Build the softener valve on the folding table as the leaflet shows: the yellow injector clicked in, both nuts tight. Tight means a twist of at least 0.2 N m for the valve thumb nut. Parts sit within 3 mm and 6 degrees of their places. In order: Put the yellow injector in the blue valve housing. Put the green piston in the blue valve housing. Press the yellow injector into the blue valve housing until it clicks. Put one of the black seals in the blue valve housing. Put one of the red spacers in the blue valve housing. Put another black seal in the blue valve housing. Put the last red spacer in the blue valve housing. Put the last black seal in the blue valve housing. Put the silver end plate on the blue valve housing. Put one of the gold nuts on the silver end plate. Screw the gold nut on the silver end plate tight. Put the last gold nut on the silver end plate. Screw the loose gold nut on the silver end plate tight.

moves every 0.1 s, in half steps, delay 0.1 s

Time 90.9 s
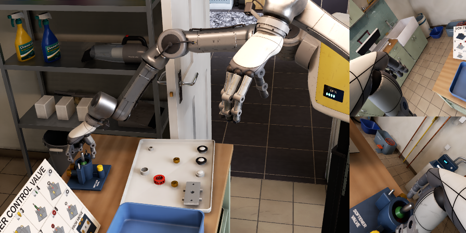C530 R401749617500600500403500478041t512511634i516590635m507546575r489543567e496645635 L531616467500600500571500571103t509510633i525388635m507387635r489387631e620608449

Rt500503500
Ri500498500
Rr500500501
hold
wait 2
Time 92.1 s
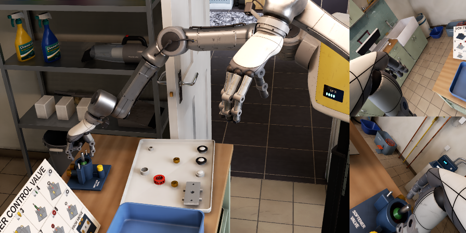C530 R401746617500600500403500477036t513515634i516587635m506547580r489543571e496643635 L531616467500600500571500571103t509510633i525388635m507387635r489387631e620608449

R546440507498494499500
R583456512498494499500
R609474514498492499500
R615484514498490499500
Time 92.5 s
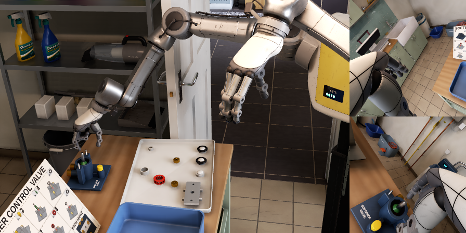C530 R411735619499600500404499473036t513515634i516587635m506547580r489543571e501632648 L531616467500600500571500571103t509510633i525388635m507387635r489387631e620608449

R618496514498490499500
R617500511498490499500
R617500511498490499500
R618500514498490499500
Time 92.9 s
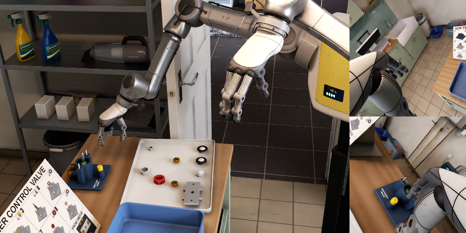C530 R434734621498600500406498466036t513515634i516587635m506547580r489543571e513628668 L531616467500600500571500571103t509510633i525388635m507387635r489387631e620608449

R619502516496490498500
R619502516497490496500
R618502518497492496500
R617502515499492497500
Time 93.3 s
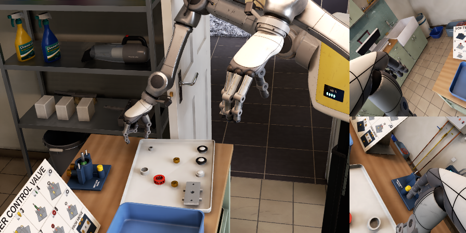C530 R457734624497600500408497460036t513515634i516587635m506547580r489543571e521620675 L532616467500600500571500571103t509510633i525388635m507387635r489387631e620608449

R617506515499490497500
R616508513499490497500
R615512514499490497500
R615516514499492497500
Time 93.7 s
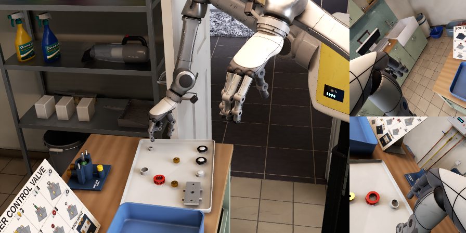C530 R480735627497600499411497455036t513515634i516587635m506547580r489543571e525611675 L531616467500600500571500571103t509510633i525388635m507387635r489387631e620608449

R615526514499492497500
R611534514499492497500
R603544513499490497500
R589556510498490499500
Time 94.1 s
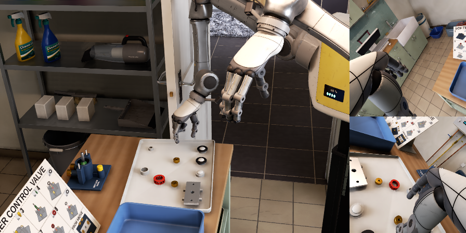C530 R502741630497600498414497449036t513515634i516587635m506547580r489543571e526611676 L532616467500600500571500571103t509510633i525388635m507387635r489387631e620608449

R570564508500492500500
R544562506500494500500e490574511
R523548503
R509532500
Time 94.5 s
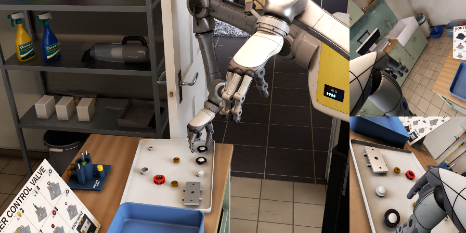C530 R514753632497600498417496445036t513515634i516587635m506547580r489543571e524624680 L531616467500600500571500571103t509510633i525388635m507387635r489387631e620608449

R506518501501498498500
hold
hold
hold
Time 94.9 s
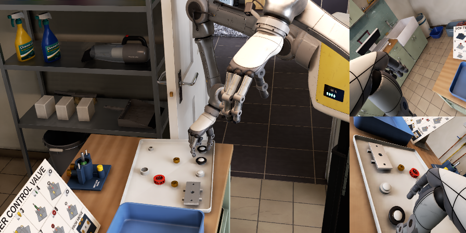C530 R515757631498600498417497444036t513515634i516587635m506547580r489543571e524629680 L531616467500600500571500571103t509510633i525388635m507387635r489387631e620608449

hold
R502498501
hold
R499498502
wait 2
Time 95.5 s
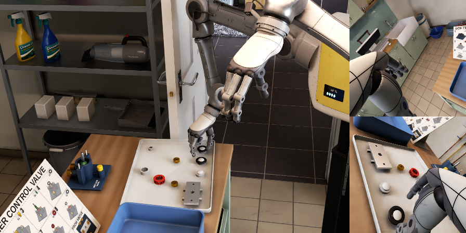C530 R514757632498600498417497444036t513515634i516587635m506547580r489543571e524629680 L531616467500600500571500571103t509510633i525388635m507387635r489387631e620608449

hold
R502506501
R502516501501500503500t500501500i501496500r500500499
R501528498t500498500i500499500r500501500
R503536499t500499500i500499500r500501500
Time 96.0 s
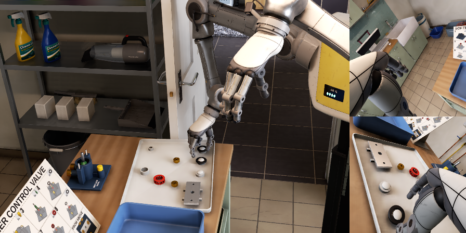C530 R514758632497600498417497444036t513515634i516586635m506547580r489543571e523631680 L531616467500600500571500571103t509510633i525388635m507387635r489387631e620608449

R502534501t500501500i499502500r500500501
R503528499t500501500i500501500
R503518499r500499500
R503510499
